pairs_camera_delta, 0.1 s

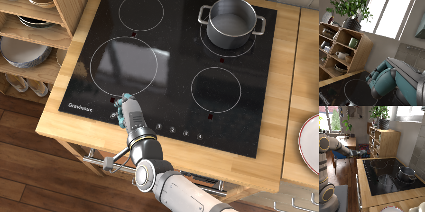R -100 -1 775, -46 -20 86, 7 -98 -19, 0, tips 18 37 67, 15 40 105, 5 37 63. Camera 897, 0 -36 -93

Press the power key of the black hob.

position x=-23 y=+12 z=+66 rotation rx=+2.0 ry=+10.4 rz=-6.6 thumb thumb_x=+0 thumb_y=+0 thumb_z=+0 index index_x=+0 index_y=+1 index_z=+0 middle middle_x=+0 middle_y=+0 middle_z=+0
